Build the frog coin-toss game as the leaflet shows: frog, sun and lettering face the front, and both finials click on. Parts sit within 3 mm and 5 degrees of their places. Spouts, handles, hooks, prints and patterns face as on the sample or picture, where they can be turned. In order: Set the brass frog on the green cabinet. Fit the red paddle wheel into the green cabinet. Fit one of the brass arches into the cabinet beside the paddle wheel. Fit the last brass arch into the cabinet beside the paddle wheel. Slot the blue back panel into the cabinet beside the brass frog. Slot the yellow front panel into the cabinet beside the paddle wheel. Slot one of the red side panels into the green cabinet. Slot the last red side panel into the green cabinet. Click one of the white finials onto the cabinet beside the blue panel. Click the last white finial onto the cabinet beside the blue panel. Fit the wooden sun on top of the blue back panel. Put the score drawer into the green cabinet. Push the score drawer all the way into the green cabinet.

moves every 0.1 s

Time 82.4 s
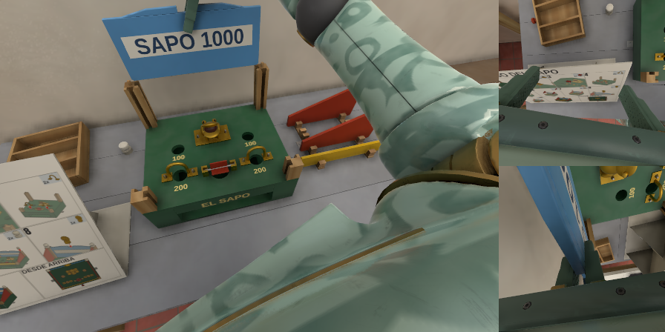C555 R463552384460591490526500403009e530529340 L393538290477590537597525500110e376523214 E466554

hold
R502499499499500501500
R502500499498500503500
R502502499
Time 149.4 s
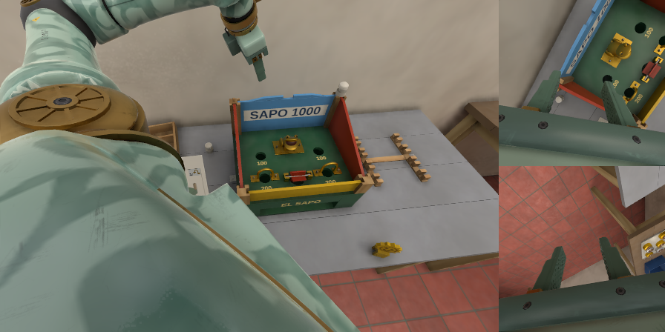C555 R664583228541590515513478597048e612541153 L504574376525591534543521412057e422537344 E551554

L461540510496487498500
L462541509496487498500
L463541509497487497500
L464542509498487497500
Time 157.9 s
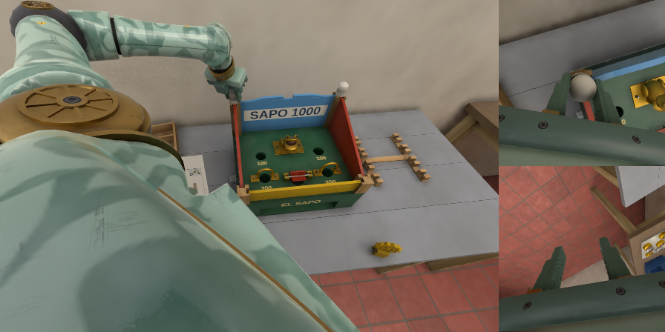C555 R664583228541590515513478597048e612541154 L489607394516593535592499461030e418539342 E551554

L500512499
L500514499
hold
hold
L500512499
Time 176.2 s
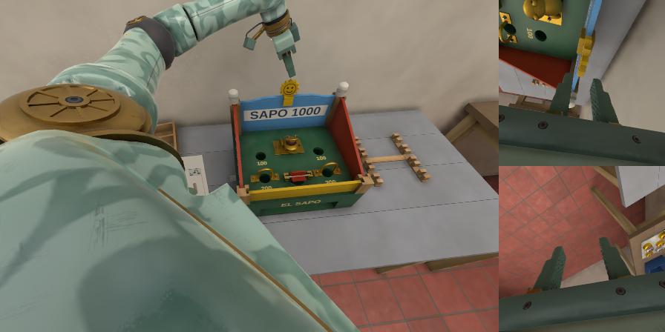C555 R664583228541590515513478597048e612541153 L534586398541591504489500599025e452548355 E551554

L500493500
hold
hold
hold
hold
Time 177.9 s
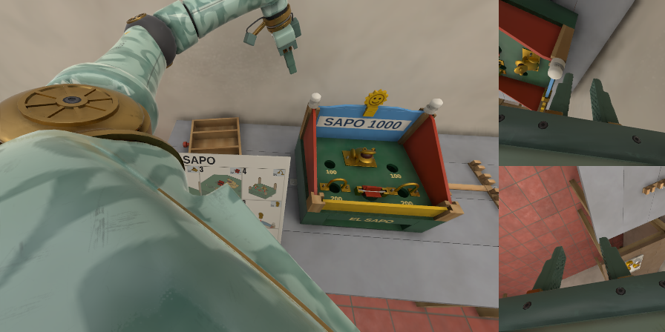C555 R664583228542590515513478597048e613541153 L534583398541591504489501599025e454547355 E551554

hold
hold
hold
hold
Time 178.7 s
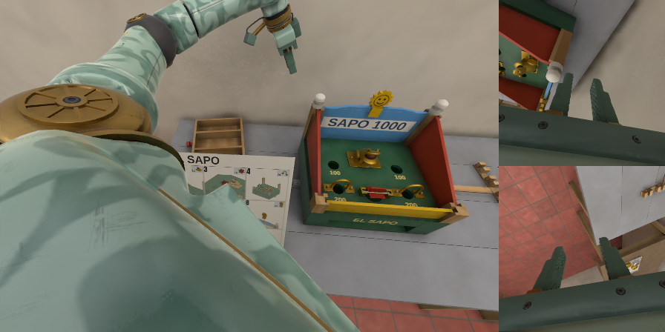C555 R664583228541590515513478597048e612541153 L534583398541591504489501599025e453547355 E551554

hold
R499498500e500502500 L499498500e500502500
Re501505500 Le501505501
Re501509501 Le501508502
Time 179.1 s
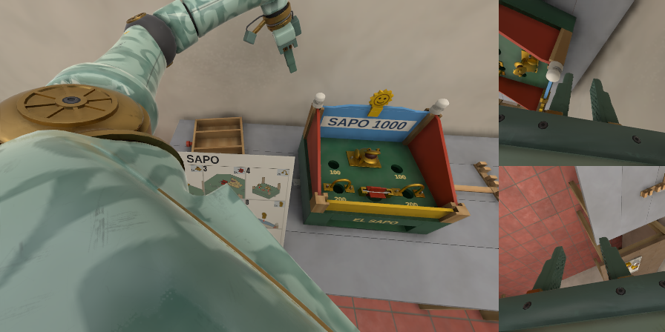C555 R664582228541590515513478597048e613541153 L534582398541591504489501599025e453547355 E551554

Re501511501 Le502511502
Re502512501 Le502512502
Re502512501 Le503512502
Re502513502 Le503512502
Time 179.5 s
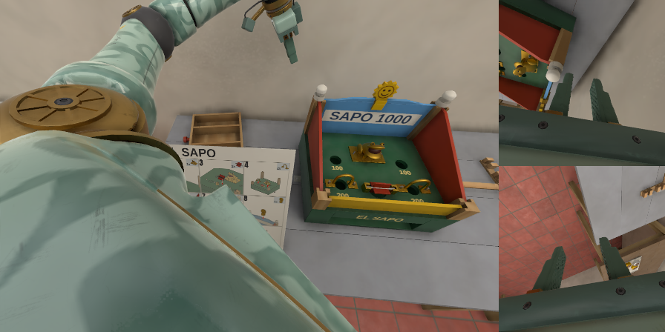C555 R663574227541590515513478597048e612538153 L533574397541591504489501599025e453544355 E551554

R500499500e502511502 L500499499e503510502
Re502509502 L500500499e502509502
L500501500e501507501
R500500500
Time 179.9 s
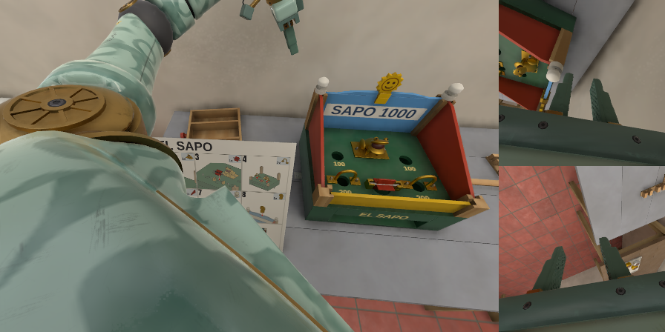C555 R662568226541590515513478597048e612536153 L532569396541591504489500599025e453542355 E551554

hold
hold
L500500499
hold
L500500500500500500508
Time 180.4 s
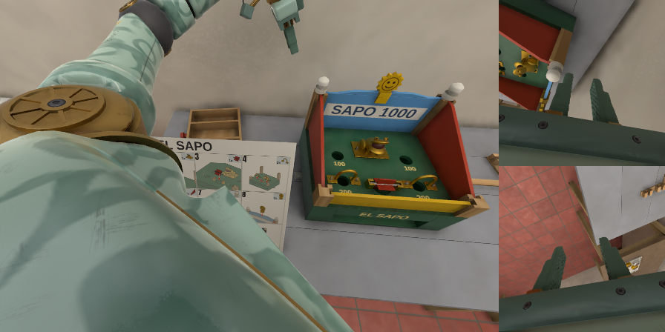C555 R662568227541590515513478597048e612536153 L532568396541591504489500599025e453542355 E551554

L495503500
L489508501
L478518502
L468527504500500501500
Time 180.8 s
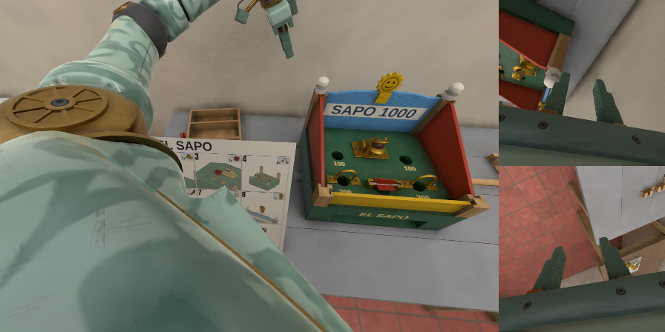C555 R662568227541590515513478597048e612536153 L529571396541591504489500599033e448543355 E551554

L460533505
L457534504500501501500
L456535504500501502500
L457536504
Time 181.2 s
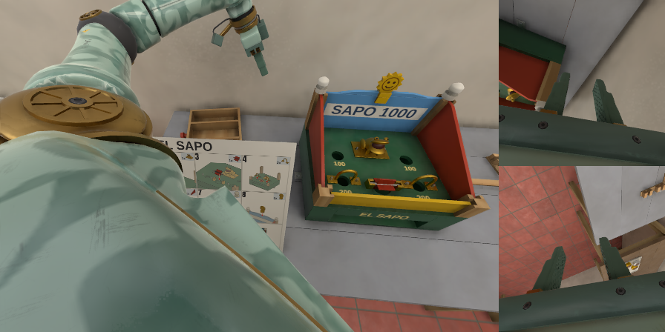C555 R662568227541590515513478597048e612536153 L513585398540592504490500599033e434544350 E551554

L457536504500500502500
L457535505500501502500
L457535505499501502500
L457536504499500502500
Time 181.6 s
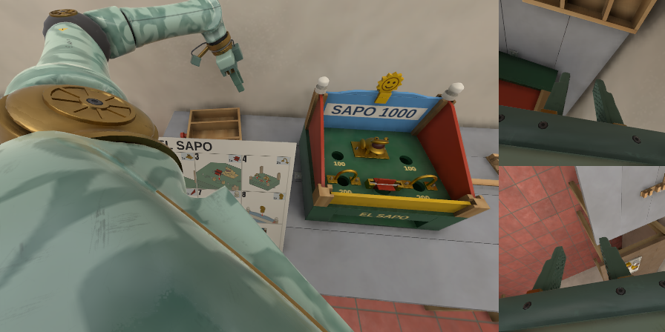C555 R662568227541590515513478597048e612536153 L495600400538593503491500600033e424542345 E551554

L457536504500500502500
L457535504500501502500
L456535504500501502500
L457535504500501502500
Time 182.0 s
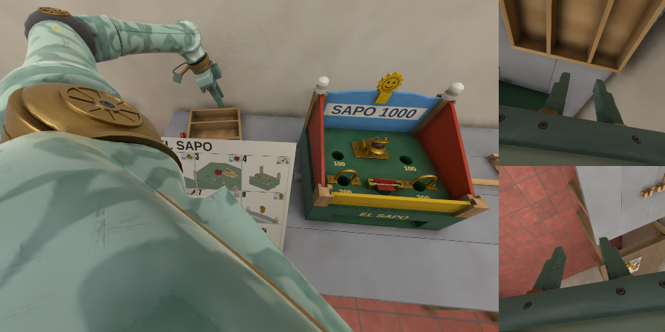C555 R662568227541590515513478597048e612536153 L474618403535594502491501600033e420541343 E551554

L457535505500500502500
L457536504500500502500
L460533504
L465529503500501502500
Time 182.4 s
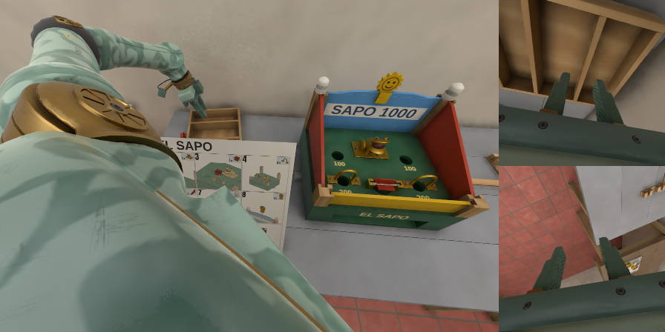C555 R662568227541590515513478597048e612536153 L457633405533594502492501600033e421545343 E551554

L474522503
L484514501
L491506501
L497502500
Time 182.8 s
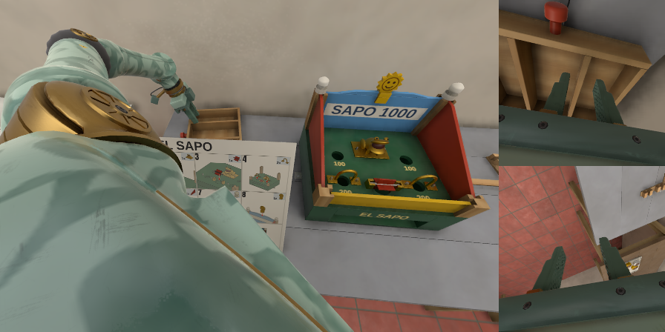C555 R662568227541590515513478597048e612536153 L449639406532595502492501600033e423549344 E551554

hold
hold
hold
hold
L500505500
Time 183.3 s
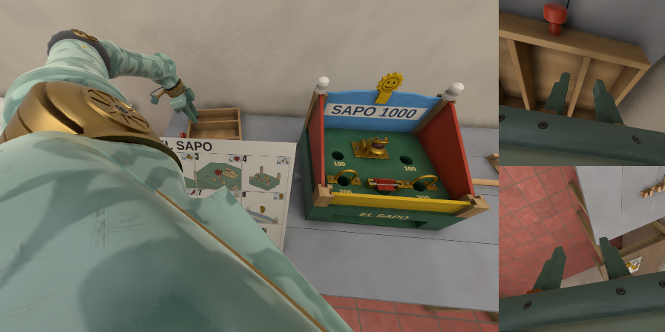C555 R662568227541590515513478597048e612536153 L449640406532595502492501600033e423549344 E551554

L502511500
L503518500
L504522500
L503520500501500500500
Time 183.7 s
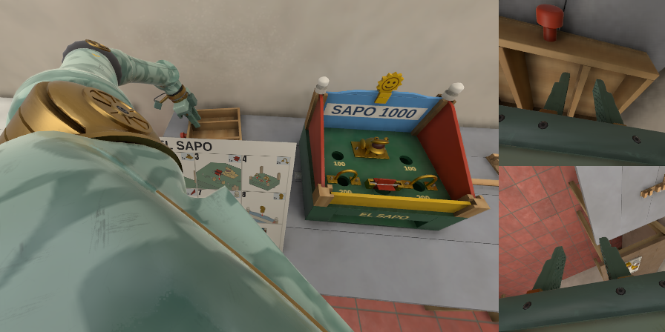C555 R662568227541590515513478597048e612536153 L450646406532595502492501600033e426555344 E551554

L502516500
L501510500
L502507500
hold
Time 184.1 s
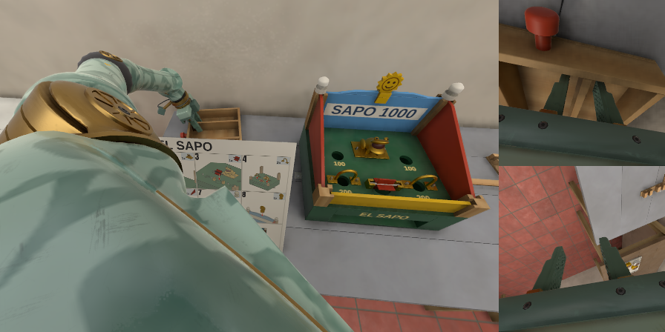C555 R662568227541590515513478597048e612536153 L451652406532595503492500600033e428559345 E551554

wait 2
L499500499500500500467
hold
L500500500
hold
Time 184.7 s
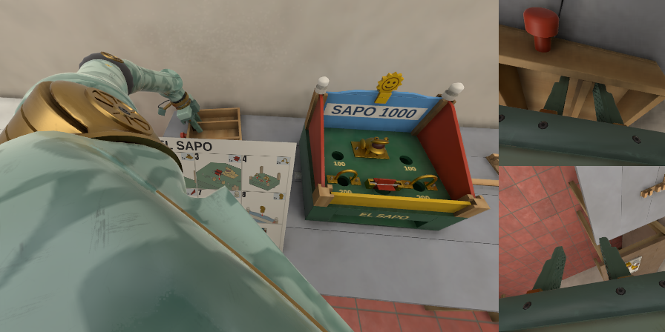C555 R662568227541590515513478597048e612536153 L451652406532595503492500600033e429559345 E551554

hold
hold
hold
hold
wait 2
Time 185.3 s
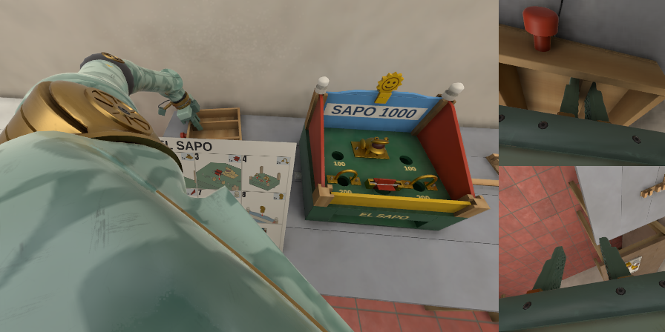C555 R662568227541590515513478597048e612536153 L451652406532595502492500600009e429559345 E551554

L500492500
L500484500
L500469500
L500455499
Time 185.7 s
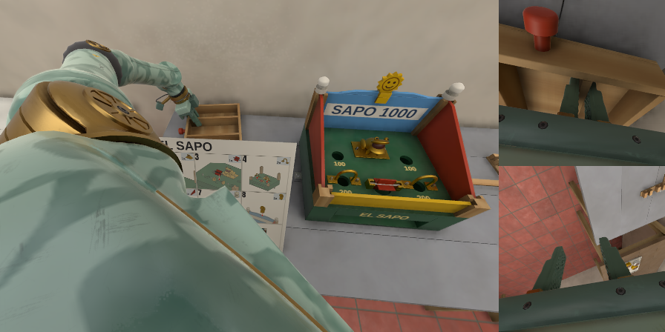C555 R662568226541590515513478597048e612536153 L451646406531595503492499600009e425554344 E551554

L500448499
L500447499
L500448499
L500448499
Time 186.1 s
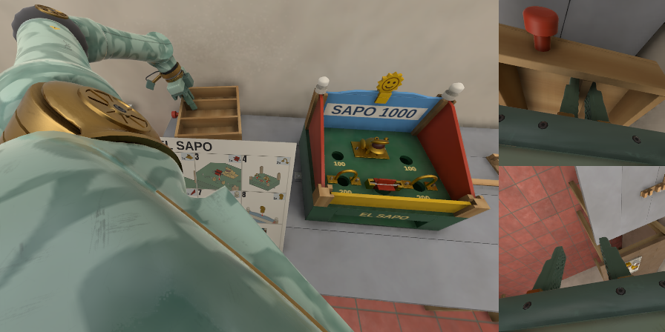C555 R662568226541590515513478597048e612536153 L450623406531595503493499600009e418540341 E551554

L501447499
L501447500
L500447500e490487491
L500448500
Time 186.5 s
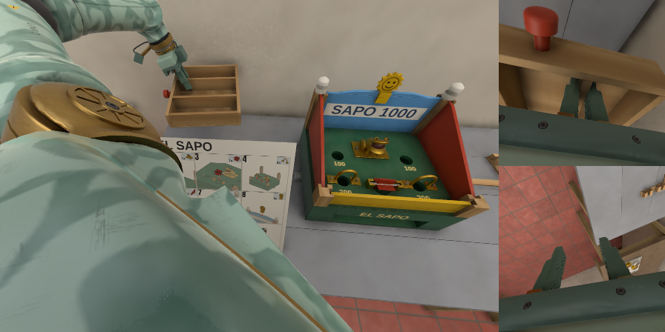C555 R662568227541590515513478597048e612536153 L450601406531595503493499600009e413531337 E551554

L501448499499499498500
L501449499
L501452500
L500459500
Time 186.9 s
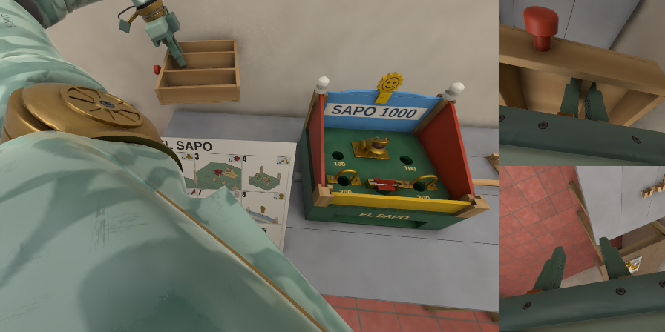C555 R662568227541590515513478597048e612536153 L450581406531595502493500600009e411528335 E551554

L500471500
L500481499
hold
L500496499
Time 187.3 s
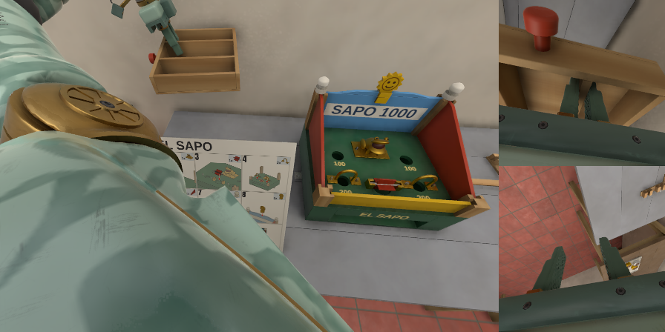C555 R662568226541590515513478597048e612536153 L450575405531595503492500600009e411527335 E551554

hold
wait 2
L501498499499500498500
L501498498
hold
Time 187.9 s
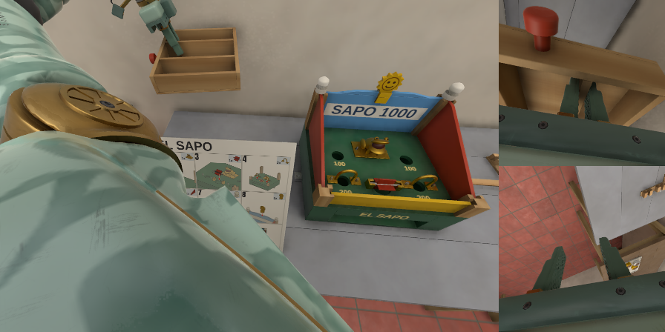C555 R662568226541590515513478597048e612536153 L451575405532595502492500600009e411527335 E551554

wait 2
B500499501
B500496504
B500491507
R500500498 B500486511
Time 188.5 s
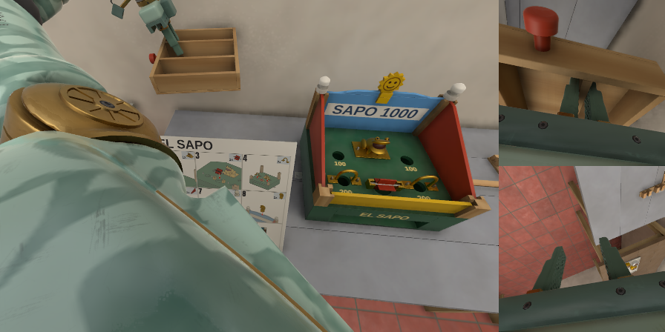C555 R662568226542590515513478597048e612536152 L451575405532595502492500600009e412527335 E551554

B500482515
B500477520
B500473523
B500469527
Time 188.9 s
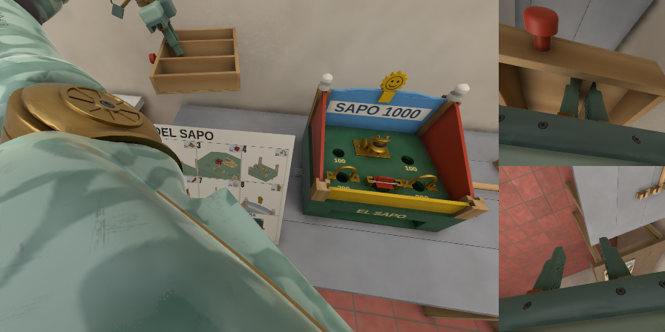C555 R662568226542590515513478597048e614536152 L451575405532595502492500600009e412527333 E551554

B500465530
B500460533
B500457536
B500454539
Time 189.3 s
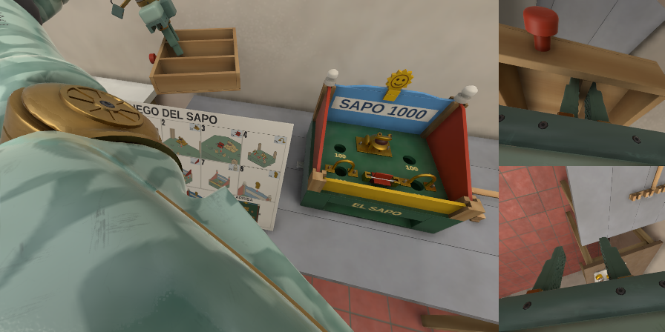C555 R662568226542590515513478597048e612536153 L451575405532595502492500600009e412527335 E551554

B500451542
B501448544
B501446546
B501444547
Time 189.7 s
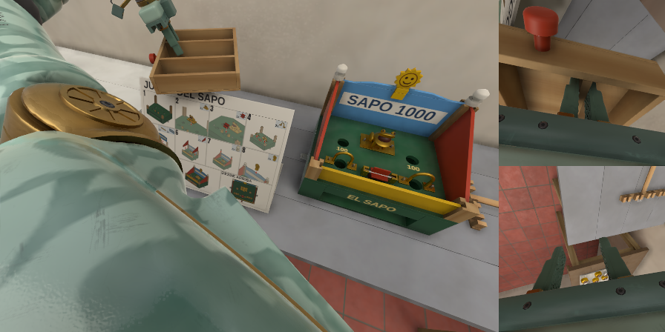C555 R662568226542590515513478597048e615536153 L451575405532595502492500600009e412527331 E551554

B501442549
B501440550
B501439551
B502439551
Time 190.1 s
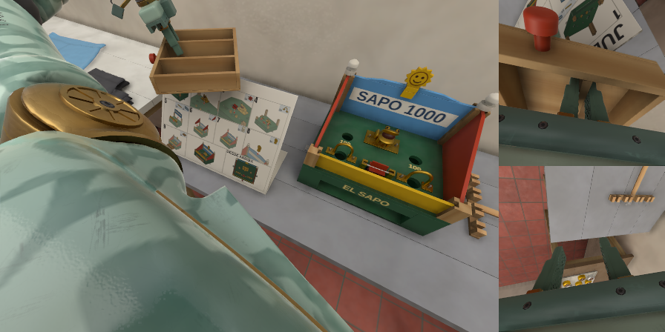C555 R662568226541590515513478597048e612536153 L451575405532595502492500600009e412527335 E551554

B502439552
B501439552
B501439551
B501440550
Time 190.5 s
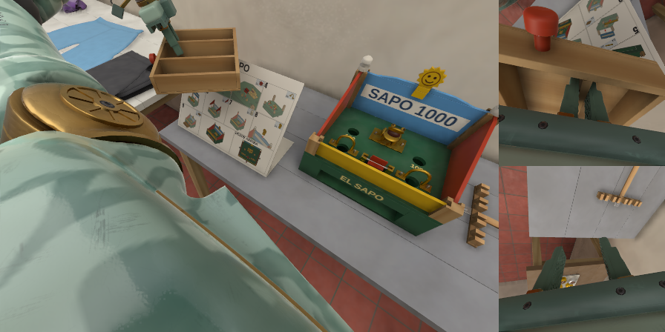C555 R662568226541590515513478597048e612536153 L451575405532595502492500600009e412527335 E551554

B501442549
B501443548
B501445546
B501448545
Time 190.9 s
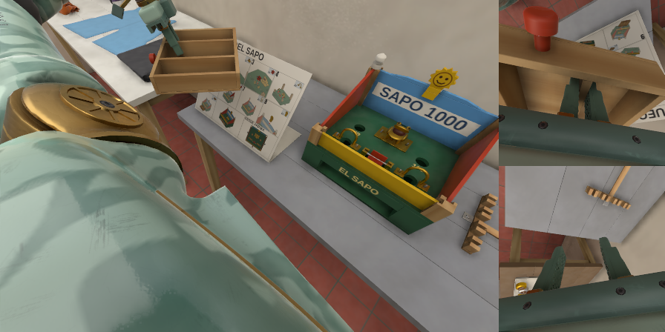C555 R662568226541590515513478597048e612536153 L451575405532595502492500600009e411527335 E551554

B501451543
B501453540
B501456537
B500459534
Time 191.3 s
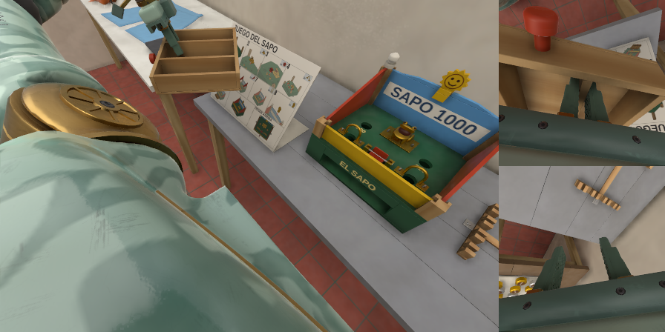C555 R662568226541590515513478597048e612536153 L451575405532595502492500600009e411527335 E551554

B500463531
B500468527
B500472524
L500499500 B500476520
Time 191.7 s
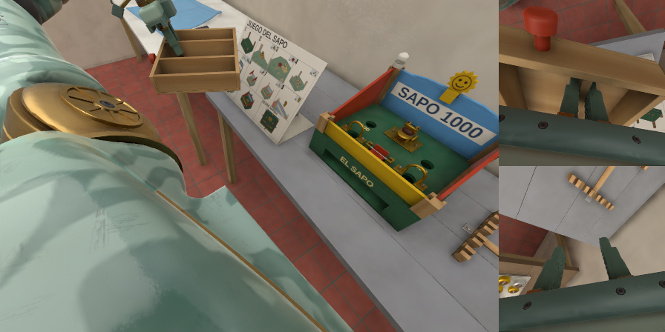C555 R662568226541590515513478597048e612536153 L451575405532595502492500600009e411527335 E551554

B500481516
B500485512
B499490509
B500494505
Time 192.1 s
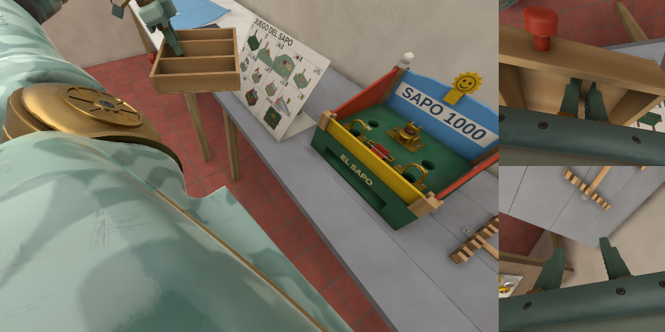C555 R662568226541590515513478597048e612536153 L451575405532595502492500600009e411526335 E551554

hold
hold
hold
hold
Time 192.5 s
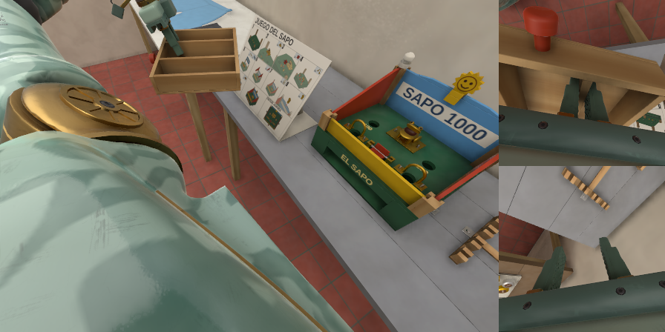C555 R662568226541590515513478597048e612536153 L451575405532595502492500600009e411526335 E551554

hold
E492500
E468500
E435500
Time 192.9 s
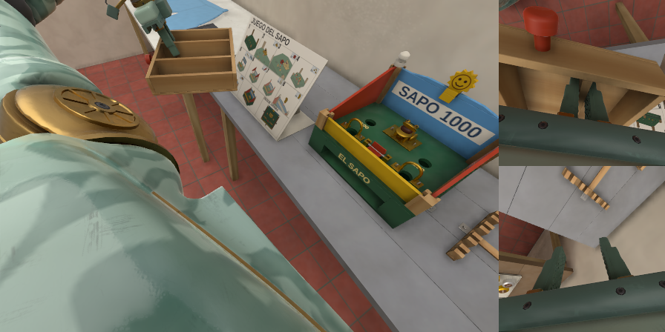C555 R662568232541590516509478597048e615536157 L444575403532595503489500599009e408527332 E549554

E403500
E384500
L500498499 E383500
E401500
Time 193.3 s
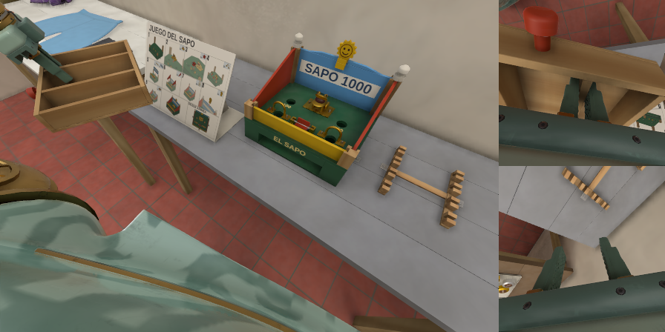C555 R650568291532590530473478594048e634536203 L385575371528595515453500588009e377527291 E527554

E434500
hold
hold
hold
